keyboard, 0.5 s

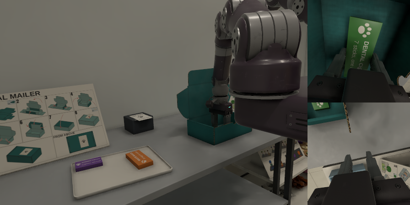R 439 149 1119, -20 98 5, -52 -15 84, 35. L 286 327 917, 0 100 0, 52 0 -85, 58. Base. Camera 1153, -1 20 98, 100 7 0

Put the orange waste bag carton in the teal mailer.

L> a30 r87 s22 q4 z16
